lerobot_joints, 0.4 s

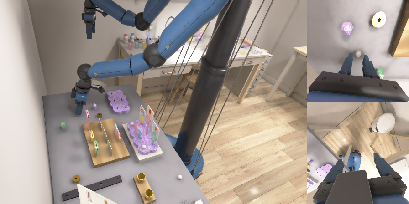R joints 19 24 90 0 -114 -11, 539 -374 249, 0 0 -100, -14 -99 0, 94. L joints -16 26 46 -4 -61 18, 586 83 30, 20 0 -98, 0 100 0, 32. Torso joints 831. Base. Camera 464 910 742, -23 -76 -61, -97 18 14
{"right_j1.pos": 19.1, "right_j2.pos": 23.9, "right_j3.pos": 89.9, "right_j4.pos": 0.2, "right_j5.pos": -113.9, "right_j6.pos": -11.1, "right_grip.pos": 100, "left_j1.pos": -16.1, "left_j2.pos": 25.5, "left_j3.pos": 46.2, "left_j4.pos": -3.8, "left_j5.pos": -60.5, "left_j6.pos": 17.7, "left_grip.pos": 34, "t1.pos": 830.8, "forward.pos": 0.0, "left.pos": 0.0, "turn_left.pos": 0.0}

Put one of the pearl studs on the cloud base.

{"right_j1.pos": 19.1, "right_j2.pos": 23.9, "right_j3.pos": 89.9, "right_j4.pos": 0.2, "right_j5.pos": -113.9, "right_j6.pos": -11.1, "right_grip.pos": 100, "left_j1.pos": -16.2, "left_j2.pos": 26.8, "left_j3.pos": 41.6, "left_j4.pos": -4.0, "left_j5.pos": -57.2, "left_j6.pos": 18.1, "left_grip.pos": 34, "t1.pos": 830.8, "forward.pos": 0.2, "left.pos": -0.1, "turn_left.pos": 0.0}
